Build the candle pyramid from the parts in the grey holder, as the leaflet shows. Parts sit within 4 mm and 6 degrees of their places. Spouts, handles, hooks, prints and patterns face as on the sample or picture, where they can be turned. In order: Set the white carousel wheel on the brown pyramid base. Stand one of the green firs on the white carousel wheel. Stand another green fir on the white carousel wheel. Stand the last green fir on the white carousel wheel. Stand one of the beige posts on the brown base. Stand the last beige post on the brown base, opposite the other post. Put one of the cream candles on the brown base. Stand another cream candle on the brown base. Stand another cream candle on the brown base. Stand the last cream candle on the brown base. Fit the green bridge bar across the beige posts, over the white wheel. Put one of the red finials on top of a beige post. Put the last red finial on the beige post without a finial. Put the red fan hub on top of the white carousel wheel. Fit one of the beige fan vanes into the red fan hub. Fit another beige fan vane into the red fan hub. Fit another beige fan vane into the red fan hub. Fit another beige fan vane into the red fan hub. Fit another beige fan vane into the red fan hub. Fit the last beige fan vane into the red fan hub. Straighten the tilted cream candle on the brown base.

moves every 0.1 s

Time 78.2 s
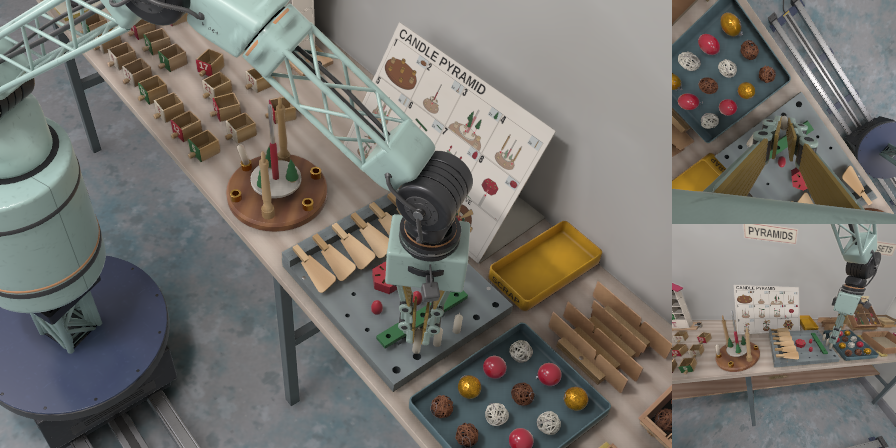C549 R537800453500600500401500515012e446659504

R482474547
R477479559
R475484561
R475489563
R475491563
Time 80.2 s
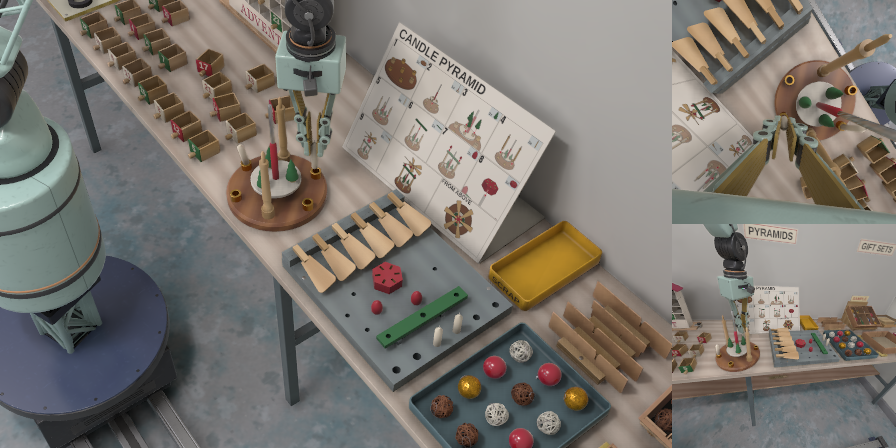C549 R491799563500600499401500515012e419621565

R501504499
R501502500
hold
hold
hold
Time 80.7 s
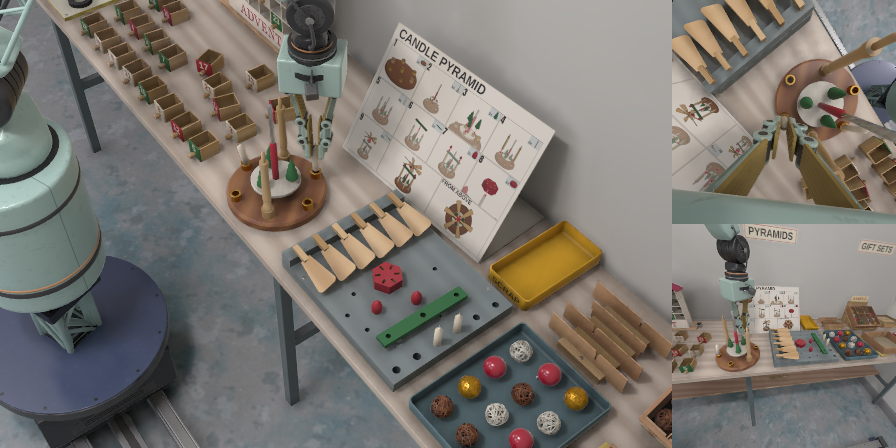C549 R492800562500600500401500515012e420622564

R500501500
R500502500
R500504500
R500504500
R500504500
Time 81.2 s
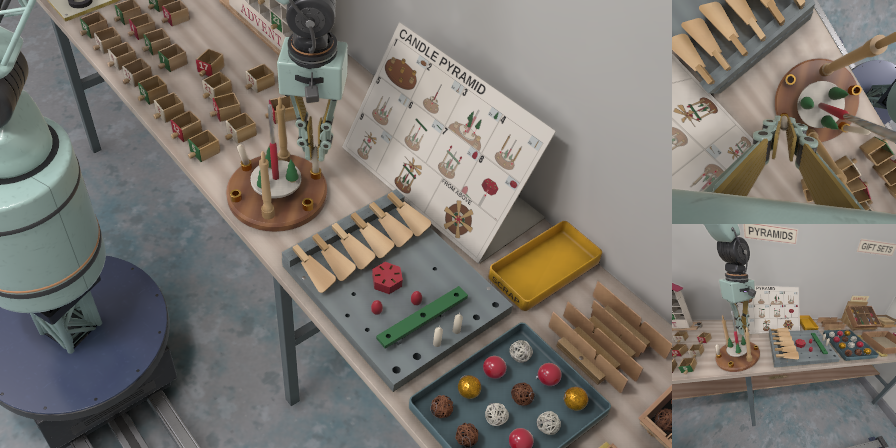C549 R492802562500600500401500515012e421623564

R500504500
R500506500
R500508500
R500510500
R500511500
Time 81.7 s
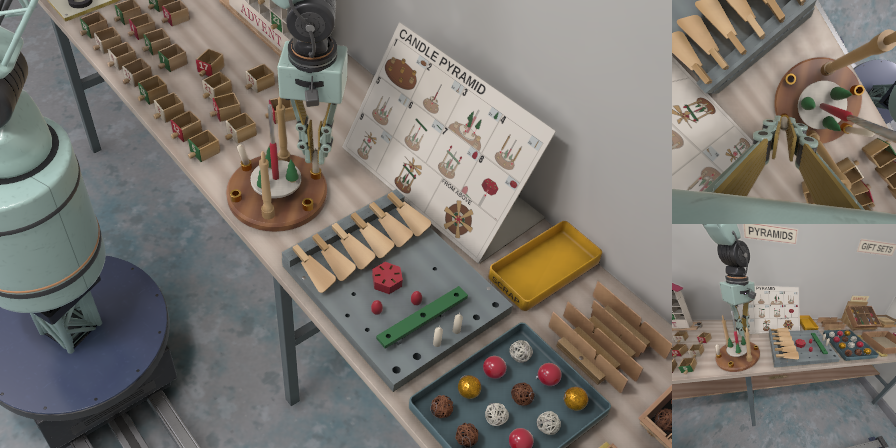C549 R492804562500600500401500515012e423624564

R500512500
R500511500
R500511500
R500510500
R500506500
R500502500
R500501500
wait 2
R500501500500500500511
hold
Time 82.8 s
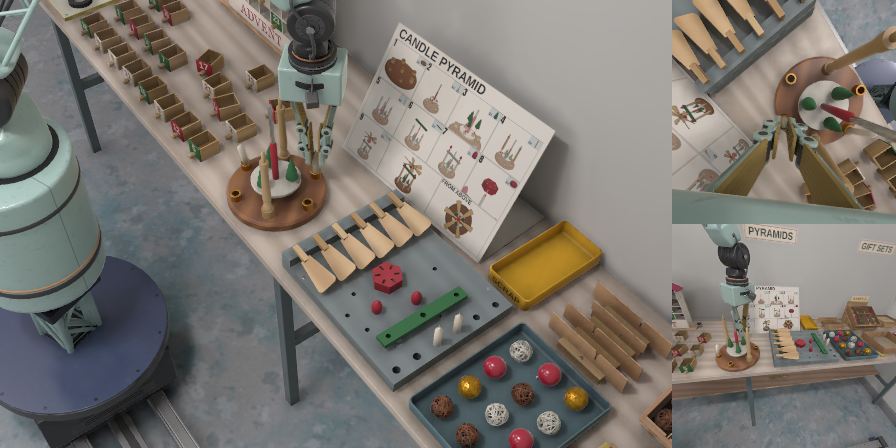C549 R492805563500600500401500515012e424624564

hold
hold
hold
hold
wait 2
R500489500
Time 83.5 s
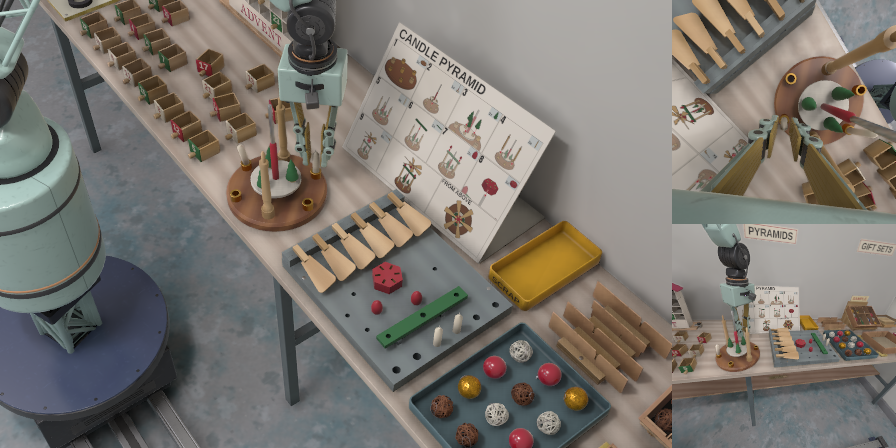C549 R492805563500600500401500515023e424624564

R500478500
R501470497
R505471491
R513472476
R520474460
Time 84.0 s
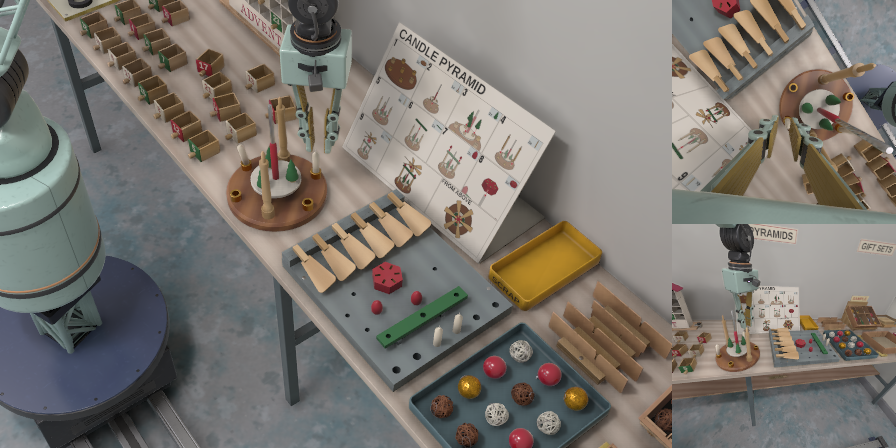C549 R494791558500600500401500515023e415619562

R527480448
R529484443
R531489440
R531492439
R531495439
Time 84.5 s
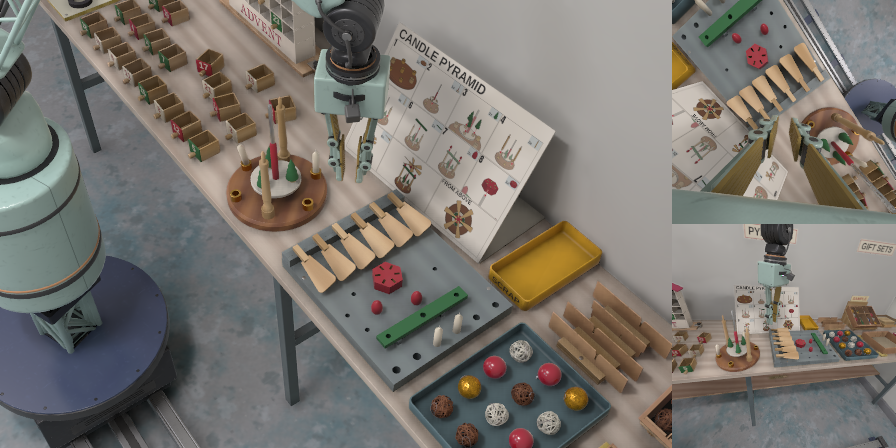C549 R509783530499600502401499515023e420624547

R531497439
R531499439
R531501439
R531505439
R531507439
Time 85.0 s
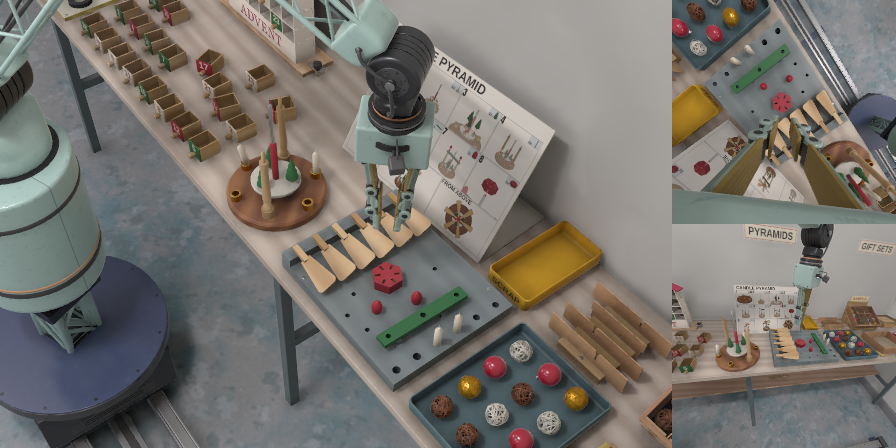C549 R527782496498600502401498515023e432635531

R531511439
R530514440
R530520442
R529527444
R525537451
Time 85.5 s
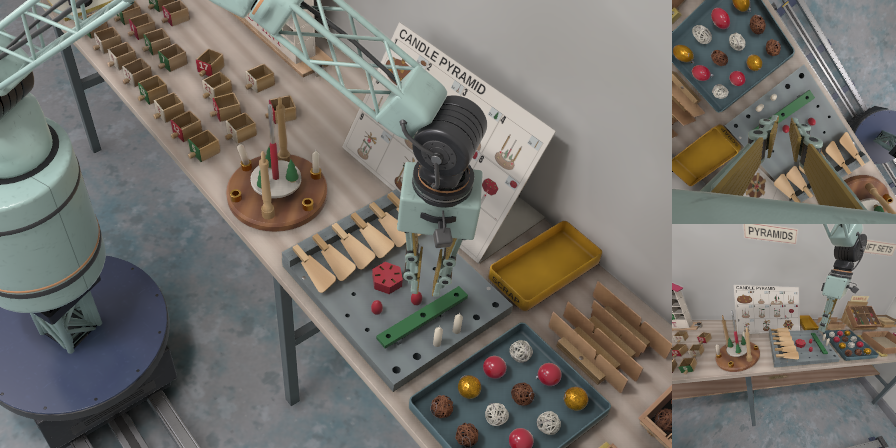C549 R542792466498600502401498515023e446654513

R520544460
R513541475
R506534488
R502523497
R501516499
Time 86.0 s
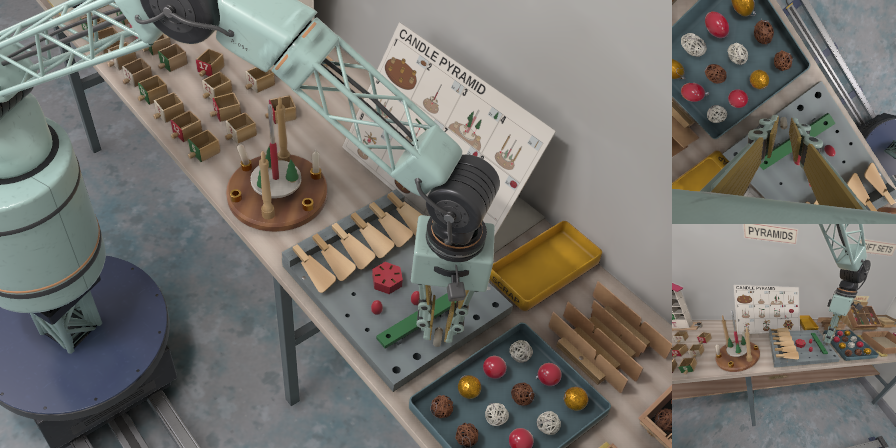C549 R547808457499600501401499515023e454669504

hold
R500502501
hold
hold
R500500500500500500477
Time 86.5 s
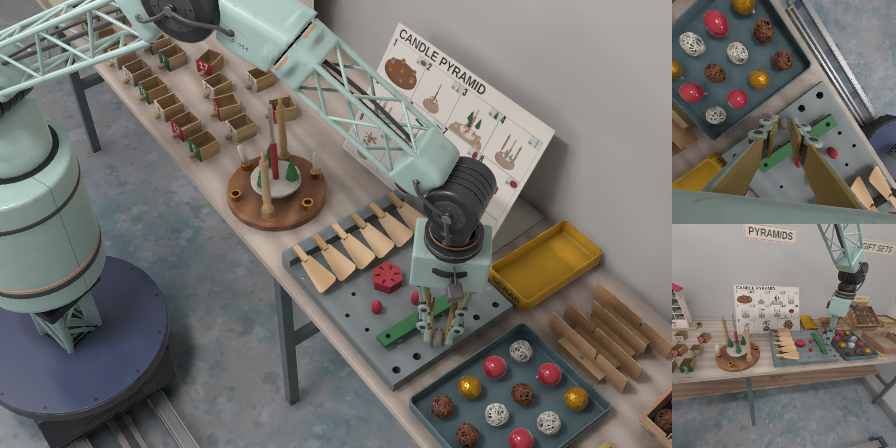C549 R547810457500600500401500515023e454669505

hold
R501500499
hold
hold
R500500500
hold
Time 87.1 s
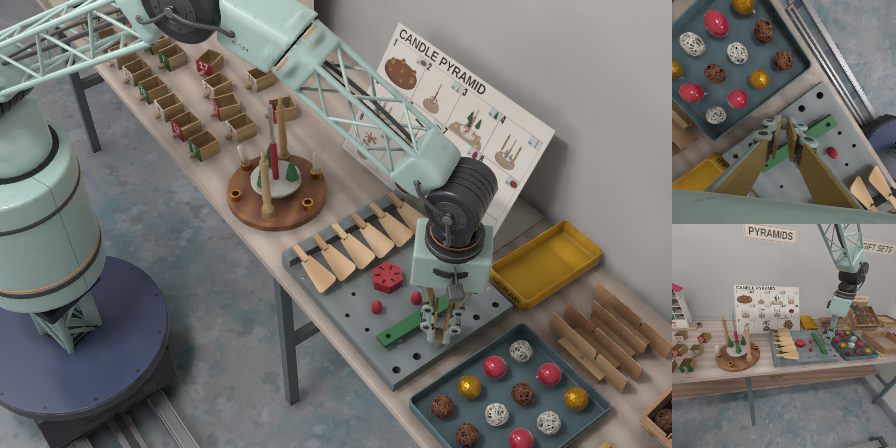C549 R547809457500600500401499515012e455669505

hold
hold
hold
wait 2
R500491500
R500482501
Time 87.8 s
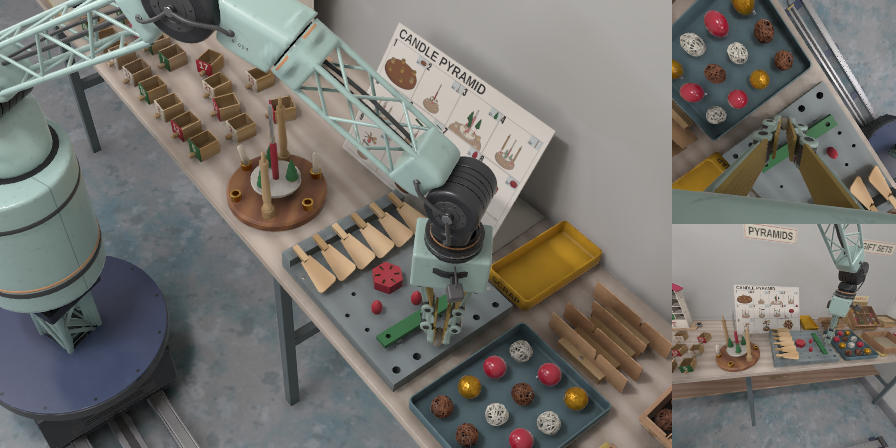C549 R547809457500600500401500515012e454668505

R498473504
R493472509500500500500
R483470524
R473472539
R466478549
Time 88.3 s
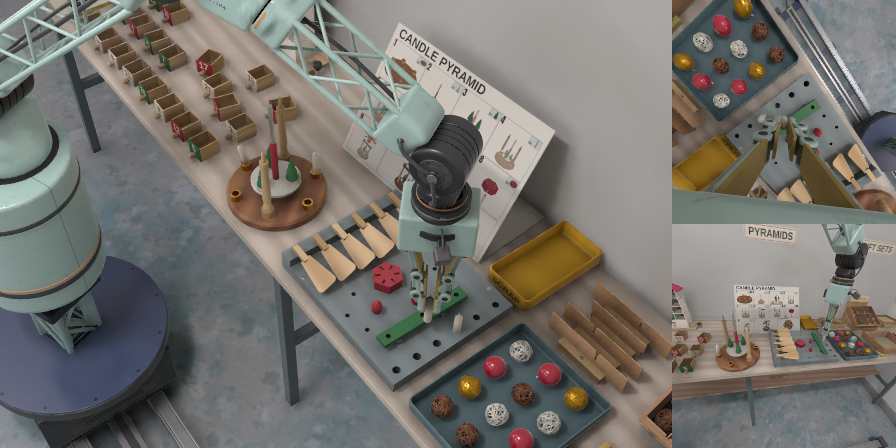C549 R540794467501600499401502515012e445654512

R463483552
R462488554
R462491554
R462494554
R462496554
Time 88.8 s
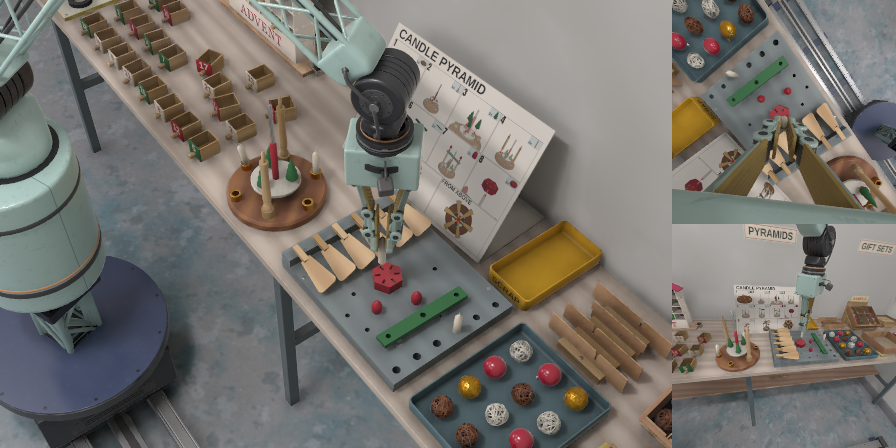C549 R523788491502600498401502516012e430634530

R462498554
R462501554
R462503554
R462506555
R463510554
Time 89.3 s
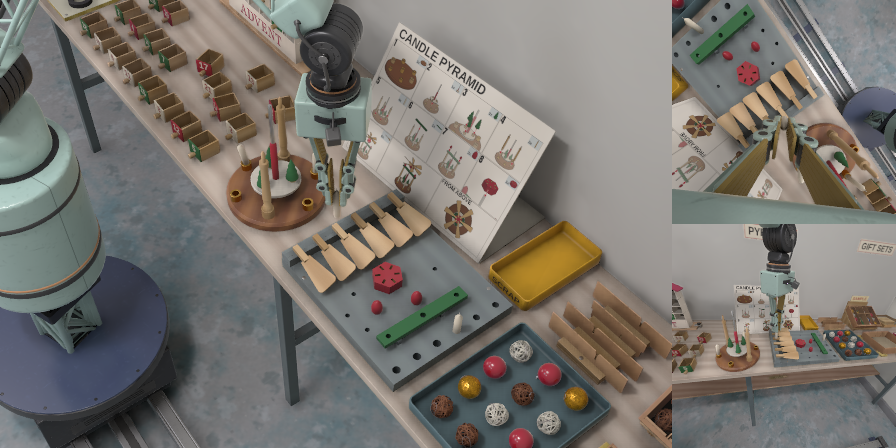C549 R501789522502600498401502516012e417622545

R465514551
R472519539
R481522527
R491520513
R498514504
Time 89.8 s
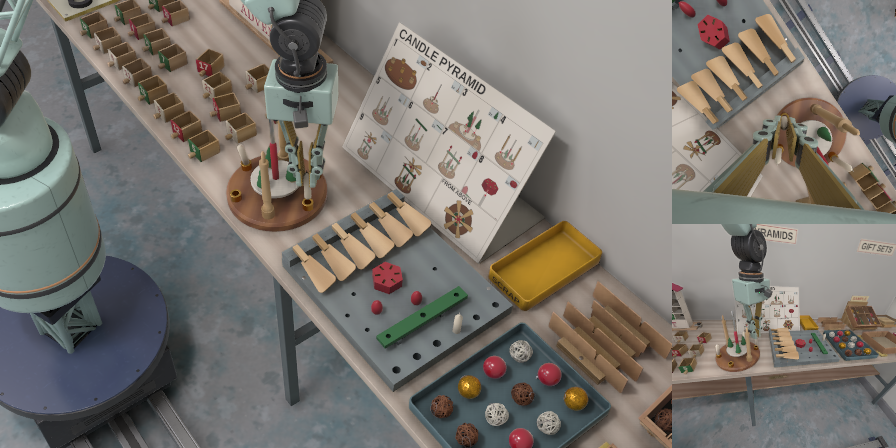C549 R488798540501600499401501515012e416620553

R500508500
R501504500
R500501500
hold
hold
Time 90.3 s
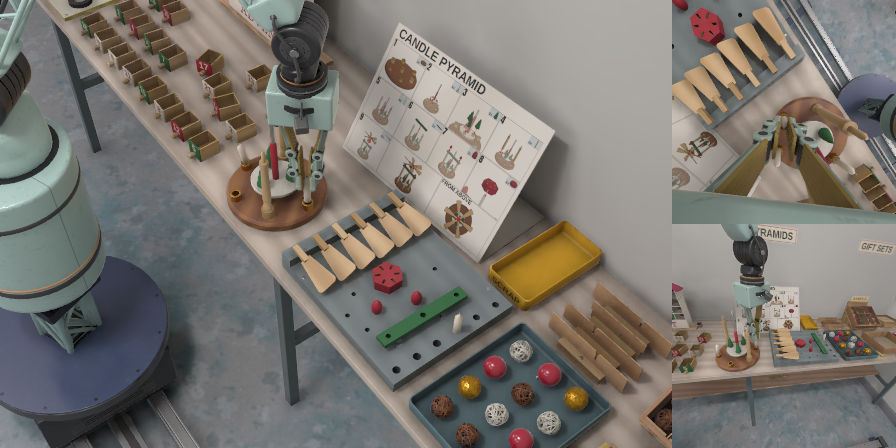C549 R488800540500600500401500515012e418621552

hold
R501501500
R501502500
R501503500
R500503500
R500503500
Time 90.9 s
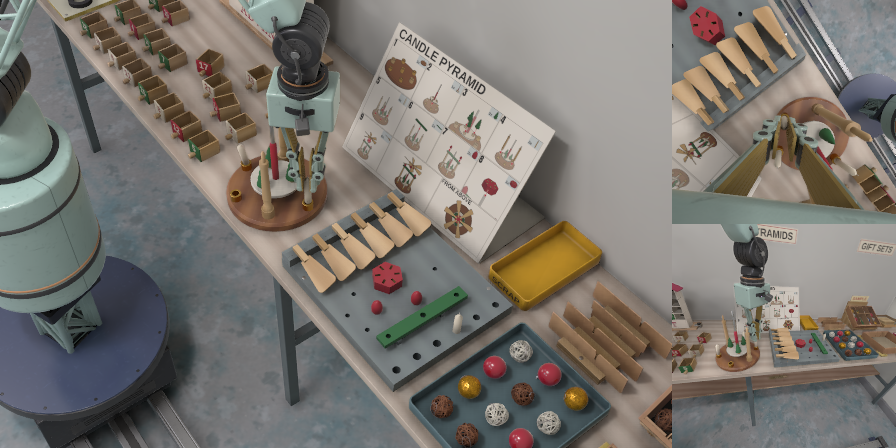C549 R488801540500600500401500515012e419622552

R500504500
R500506500
R500508500
R500510500
R500511500
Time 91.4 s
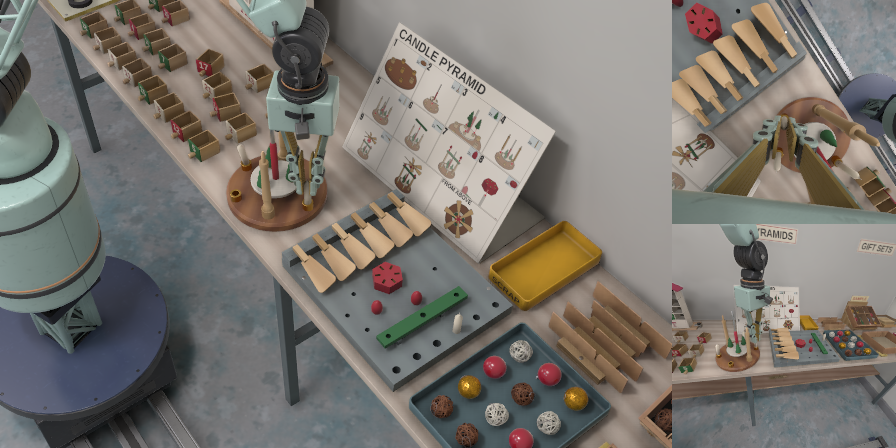C549 R488803540500600500401500515012e420623552

R500511500
R500510500
R500510500
hold
R501506500
